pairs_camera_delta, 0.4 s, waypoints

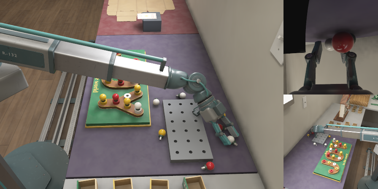R 312 151 823, 55 83 -5, 74 -46 49, 39. Base. Camera 1457, 0 -73 -69

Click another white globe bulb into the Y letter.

position x=+0 y=+1 z=+1 rotation rx=+0.3 ry=-0.4 rz=-0.5 grip=-39 | base forward=+0 left=+0 turn_left=+0.0
